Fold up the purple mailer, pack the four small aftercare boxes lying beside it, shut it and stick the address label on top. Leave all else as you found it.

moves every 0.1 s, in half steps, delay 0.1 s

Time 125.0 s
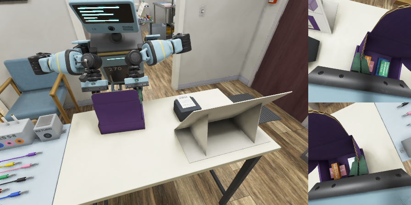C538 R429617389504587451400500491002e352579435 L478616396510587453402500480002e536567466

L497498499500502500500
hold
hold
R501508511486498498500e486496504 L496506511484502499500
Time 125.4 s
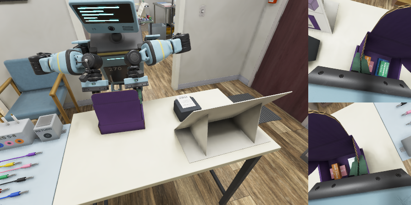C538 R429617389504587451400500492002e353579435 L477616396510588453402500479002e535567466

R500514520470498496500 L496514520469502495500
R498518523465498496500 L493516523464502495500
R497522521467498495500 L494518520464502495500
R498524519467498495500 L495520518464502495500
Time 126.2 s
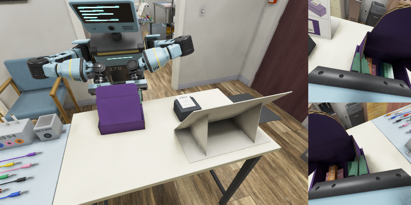C538 R428624396509554416400503491002e346585435 L476624404515554418402497480002e540571467

R499528512467500495510e512532492 L494522511466502494500e488536479
R501520506481498498500 L496514506480502496500
hold
R501502502501500502500
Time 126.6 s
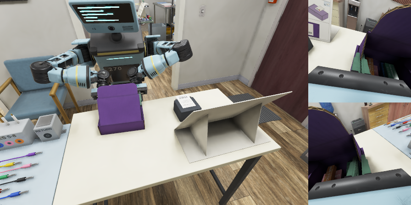C538 R428629398511536407401505490012e348590434 L476628405516537409402497481002e537576464

L498500501
R501504502
R499506503
R501504502500500500488
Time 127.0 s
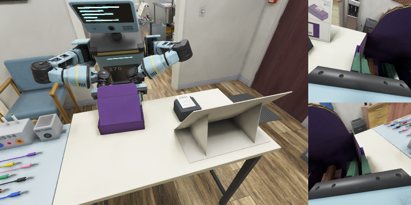C538 R428629398511537408401504490012e348590434 L476628405516537409402497481002e537576464

R500502500
hold
hold
L498500501500500500514
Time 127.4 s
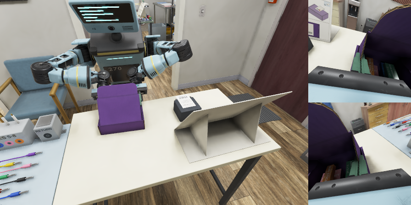C538 R428629398510537408401504490002e348591434 L476628406516537409402497481002e537576464

hold
hold
hold
L498502514
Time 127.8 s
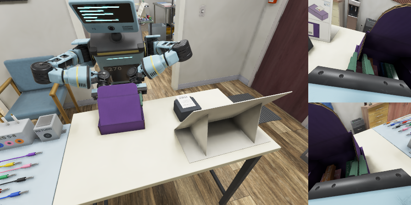C538 R428629398511537408401504490002e348591434 L476628406516537409402497481016e537576464

L493510543
L499512551503496507500
L516506534508488518500
L534498517513482527500
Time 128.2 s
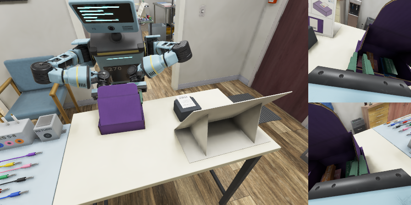C538 R428629399511537408401504490002e348591434 L476629414517540410403493479016e537577463

L547492507514478529500
L541478507515478528540
L522456514514480526540
L507442519514480526537
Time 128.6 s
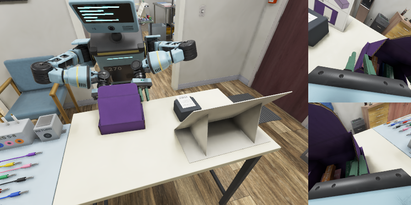C538 R428629399511537408401504490002e348591434 L484626416521553418411476462030e546578469

L503438521514480526500
L503438521513480527500e510466522
L503438521513480527500
L503438521514480526500
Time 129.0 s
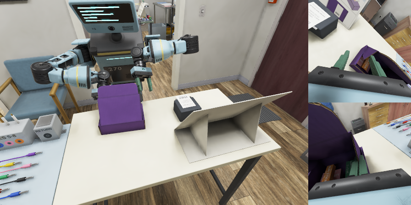C538 R428629399511537408401504490002e348591434 L485614420520564426422465448060e549572474

L503438521514480526500
L500438520515480528500
L497436517515480528500
L490442507513480527500
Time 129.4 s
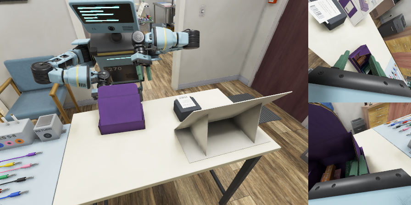C538 R428629399511537408401504490002e348591434 L485598425515577438442456432060e551566478

L477446493513480527500
L464462475514480526500
L454484462514480525500e458486471
L450502455514480526500
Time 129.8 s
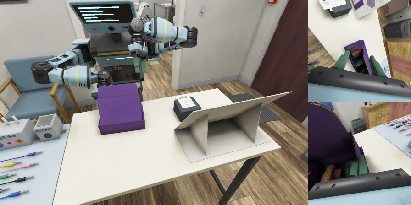C538 R428629399511537408401504490002e348591434 L479588423508585448463454419060e547562476

L451510452513480527500
L451514452513480527500
L451514452513480527500
L449514453513482527500
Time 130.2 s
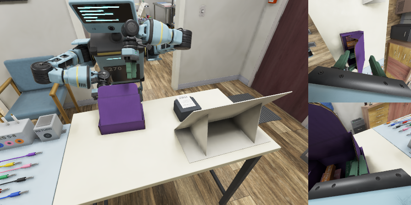C538 R428629399511537408401504490002e348591434 L469589414498590457482458411060e537563469

L449512453512482525500
L451512452512480525500
L455512455512480525500
L463508464507486521500
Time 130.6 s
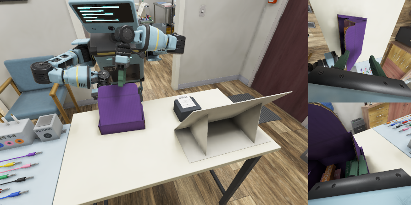C538 R428629399511537408401504490002e348591434 L458592403486593466504466406060e527567462

L480504481503494512500
L493500494502498504500
hold
hold
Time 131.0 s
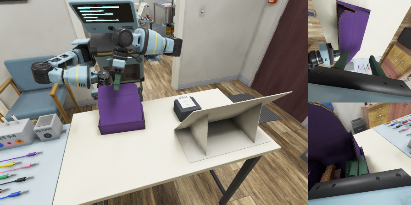C538 R428629399511537408401504490002e348591434 L453593398479593469513471405060e523569459

L500510509501498502510
L497522517503498501520
L497534517510498502500
L495544518517500503507
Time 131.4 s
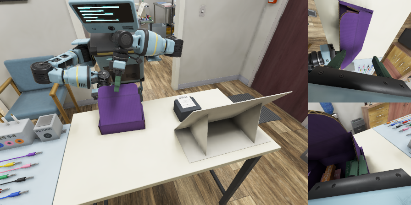C538 R428629399511536408401504490002e348591434 L453596401478593470515473405080e524570459

L498558510523500502500
L500566504526500503500
L501566497526500503500
L502560495526500503495
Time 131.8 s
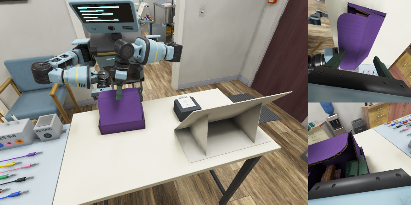C538 R428630399512536407401504489002e348591434 L452606403476596485515488402086e523576457

L500554491528500503500
L502546490526500503482
L501536493524500504500
R501500502502500499514 L500526496521500503500
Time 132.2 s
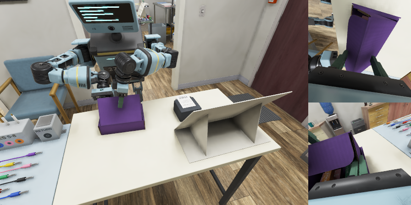C538 R428630398511536407401504490002e348591434 L452617401472596507515512402067e518583454

L501518497513500500500
hold
hold
R501502502 L501512497
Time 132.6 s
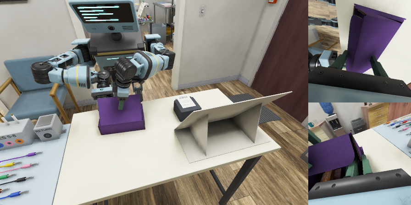C538 R428629399511537408401504490016e348591434 L452618401472595514515519403067e513584453

R497508526
R491512548501498502500e499504498
R484510541511488506500e474490510
R474506519520478510500e437478525
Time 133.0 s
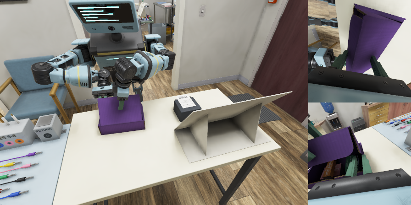C538 R427631406513538408401504488016e348592434 L452618401472595514515519403067e513585453

R463498497525474511500e410470540
R463494486524474509484e409472547 Le500506500
R484492461518480505500e445478534
R505498440511488504500
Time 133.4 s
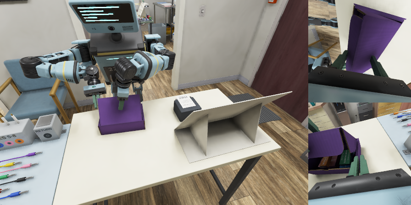C538 R419630405525554420405500470000e332586442 L452618401472595514515519403067e514585453

R511502453
R506502480503498501500
hold
hold
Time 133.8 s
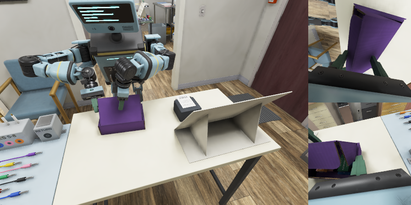C538 R421630397527557423406500466000e330585443 L452618401472595514515519403067e513585453

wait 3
R501502497
R500502496
hold
hold
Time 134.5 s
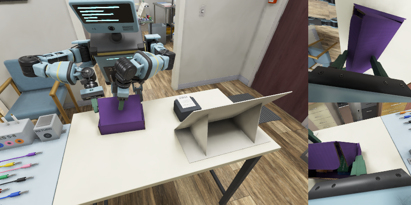C538 R421630397527557423406500466000e330585443 L452618401472595514515519403067e513585453

hold
R508516498 L500516504500502500497
R514530498500502500500 L500524509495502498500
R510532498 L499532512483500497500e539508508
R502528499 L499540512471500496496e552508513
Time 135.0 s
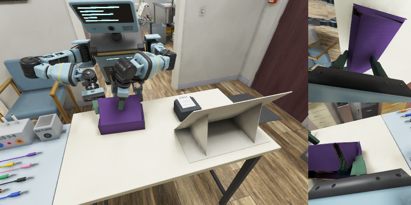C538 R423633396527557423406500467000e332587441 L452620402472595512515516402065e516585453

R499526498 L500542509469500495500e551510516
L499536507473500495500
L500526500483500497500
hold
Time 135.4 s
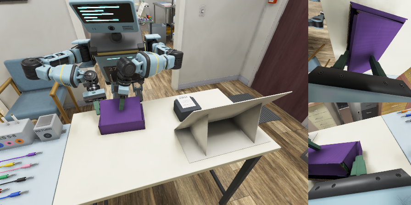C538 R423634396527555421406500467000e332588441 L452626405476596489515492401061e526586456

L500512496500502500500
hold
hold
hold
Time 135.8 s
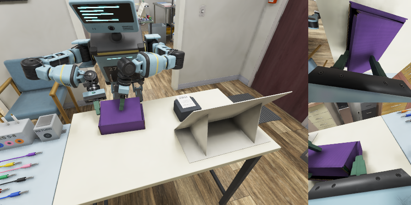C538 R423634396527555421405500467000e332588441 L452627405476596485515488402061e527587457

L500518496495500498500
L500524496486500498500
L502526495483502497500
L501524497486502498523
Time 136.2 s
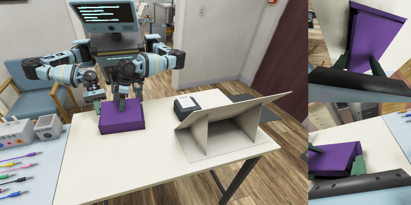C538 R423634396527555421405500467000e332588441 L452629406477595477515481403061e529587458

L498518510493500499500
L497510521498500501516
L498510519
L499518512
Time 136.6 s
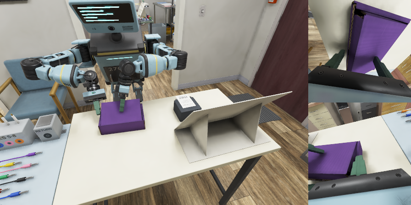C538 R423634396528555421406500467000e332588441 L451631409478593472515475404086e532588459

L499526507
L498530505502500499500
L499530503499500498500
L499526503
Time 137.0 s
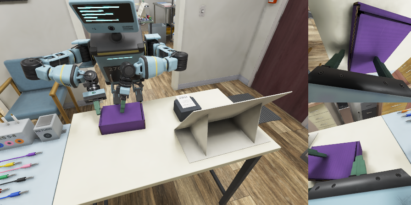C538 R423634396528555421406500467000e332588441 L451636410478593471515474405086e533590459

L498516501500502500500
R497522499 L500504500
R497504499 L499472503502500499500
R497488499e503482501 L498442505
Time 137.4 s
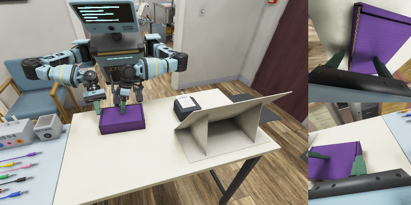C538 R423634396528555421406500467000e332588441 L451637410478593470514472405086e533591459

R500484500e500480500 L497448504
R500488500 L499478503
hold
hold
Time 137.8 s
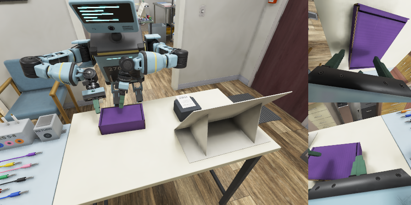C538 R423632396527557423406500467000e332586441 L451628411479593470514473405086e533586459

L500500500
R500498500
R500498500502498499500 L507500501500500500482
R495496494514494498500 L541498512496498497500
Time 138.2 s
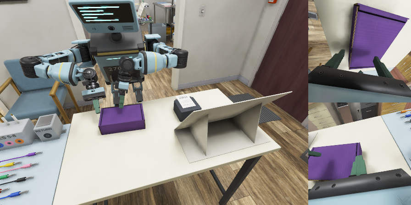C538 R423632396527558423406500467000e332585441 L451628411479593470514473405085e533586459

R490492487529490495500 L576494522492494493500e563486535
R490486487534488493500 L596492526491492491500
R488484488534486493500 L599492527490492489500
R487484486534486493500 L597492528490494489500
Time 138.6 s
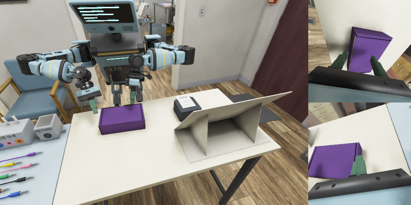C538 R421630394534571438408511461000e328583445 L468627416485592464517467407068e544584466

R487486486534486493500 L594492527493494490500
R488486488535486495500 L593492525493492490500
R486484489535488495500e504492498 L596492526490492489500e559496570
R489484490535488495500 L594492527490494489500e559498574
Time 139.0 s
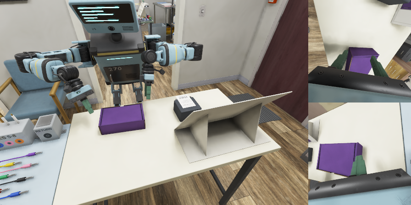C538 R418627391542581459413524457000e325581447 L486625421493591458518460410068e558584479

R486484489535486495500 L595492529491494491500e551502576
R486486489534486493500 L597492528493492490500
R487484491534486493500 L596492526492492488500
R487482491535486495500 L594492527490492489500
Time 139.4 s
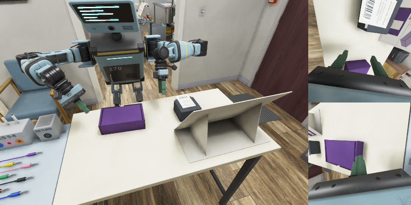C538 R415623388550586489419541457000e328581445 L510623428503587451520452415068e570585496

R489482492531486495500 L592492528491494491500
R493490494518492496500 L589492525491494491500
L579492523494494492500
L551496516496496495500
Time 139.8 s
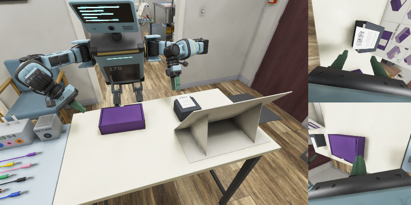C538 R413620387553585509424552460000e335583441 L530621433512583445520444419068e577588514

R500500500 L525498506498498496500
L507500501
R499500498 L502500499
hold
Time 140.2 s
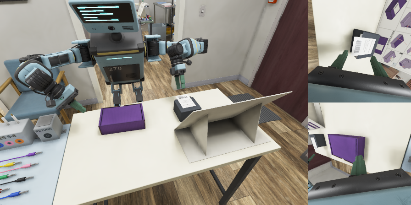C538 R413620387552585509424551460000e335583441 L535621435514582445520443420068e579590521

hold
hold
L512518483
L522536468
L519546465
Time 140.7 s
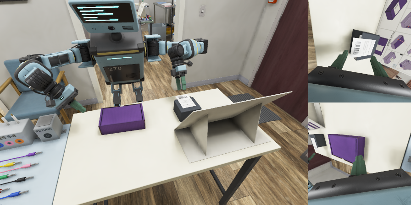C538 R412619387552585509424551460000e335583441 L536622433514582445520443420068e579590521

L512544468
L508538474e498504486
L505526482500500500492e500496491
L501498493e498496496
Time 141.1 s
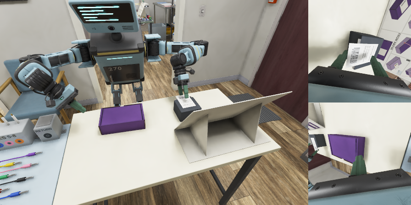C538 R413619387552585509424551460000e335583441 L539632426514582445520443420068e578592518

L499474498497500499474
L499478503
L498484505500500500466
L498494505
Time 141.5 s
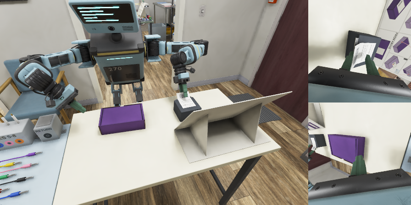C538 R413620387552585509424551460000e335583441 L539629426514582445520443420028e578591517

L498500505501500502479
L500504504512500503500
L501504502525500506500
L499500498530500508500
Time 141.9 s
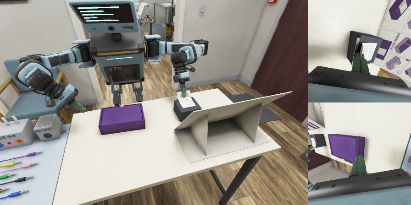C538 R413619387552585509424551460000e335583441 L539629427513586450521448417000e578591517

L500502500532500507500
L500502500532500507500
L500500500530498508500
L498500501530498508500
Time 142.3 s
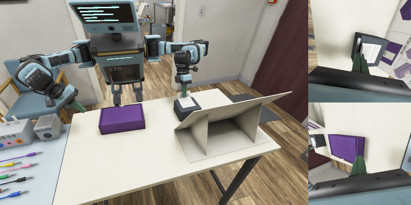C538 R413620387552585509424551460000e335583441 L539629427507596472523471407000e576589508

L498500501530500508500
Re500502500 L500498500530500508500e482486462
L501498502530500508500
L500498500518500505500
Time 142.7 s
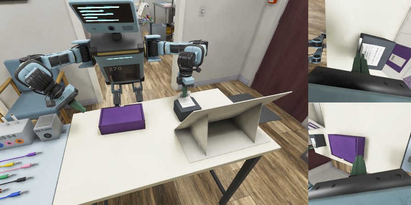C538 R413619387552585509424551460000e335583441 L539629427501600495525494403000e572587500

hold
L501500502
hold
hold
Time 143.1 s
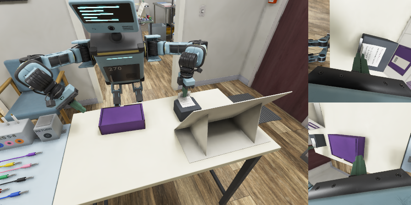C538 R413619387552585509424551460000e335583441 L539629427500600500525500403000e571586497

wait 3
L499500498
hold
hold
L501482488
L505464478
L506452475
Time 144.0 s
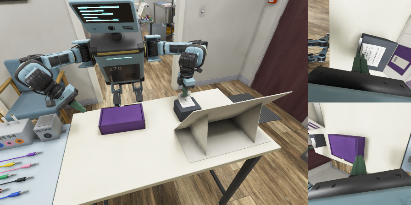C538 R413620387552585509424551460000e335583441 L539627426500600500525500403000e570585496

L506448475
L506442475
L506442480
L503444488
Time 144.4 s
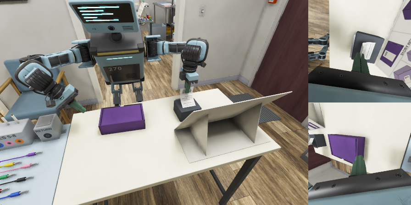C538 R413620387552585509424551460000e335583441 L540618421500600500525500403000e566581491

L495450494499500498500e485464492
L460468490489502496500e488464499
L422492483478502495500e493480499
L405504480473502495500e493492494
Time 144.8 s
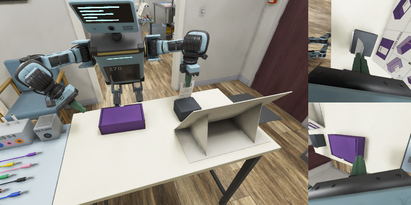C538 R413620387552585509424551460000e335583441 L539606418501600498525498403000e563574489

L405506480471502496500e487490486
L405504480473502495500
L405502480473502495500
L405504480471504496500e473502466
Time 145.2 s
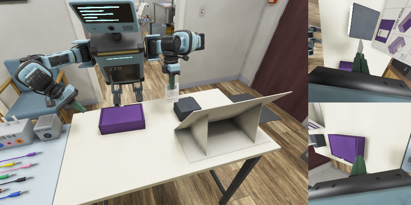C538 R413620387552585509424551460000e335583441 L516607414505597476522476406000e560572486

R506502499 L405504480471504496500
R539510498e525496488 L407502479473502495500
R571520496e549496477 L405502480473502495500
R588522494 L405502480473502495500
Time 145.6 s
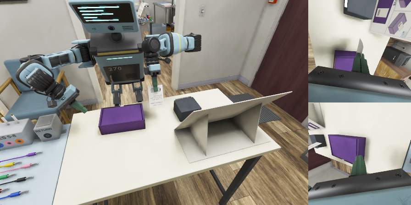C538 R414620387552585509424551460000e337583440 L498607410508591459519458411000e553571477

R581522493 L407502481472502493500
R549514497 L405502480471504494500
R517504499500500500500 L403500481471504496500
L402500484473502495500e421486462
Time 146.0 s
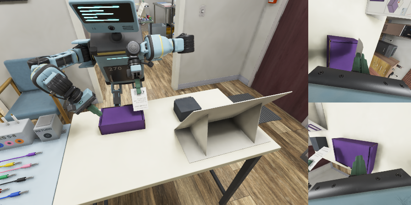C538 R432625385552585509424551460000e348584435 L474608405512578438515437424000e540569468

L404498483473502495500
L408498483473502495500
L417500483476502496500
L447500490485502496500
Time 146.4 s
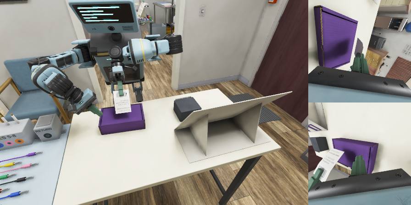C538 R432625385552585509424551460000e349584435 L456608402513565425512424436000e521567460

L479500497493502499500
hold
L500500500
hold
